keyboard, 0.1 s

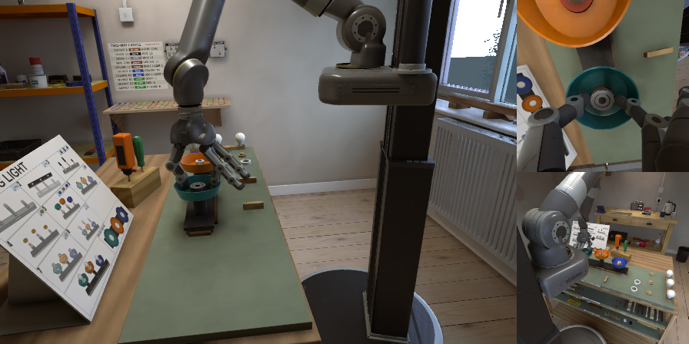R -172 342 839, 0 100 0, 99 0 -14, 40, tips 0 -34 176, 30 124 157, 0 30 178, -30 120 161. Base. Camera 476, -1 35 94, 100 3 0

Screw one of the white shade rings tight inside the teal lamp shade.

> e3 x3 middle 0 -1 0
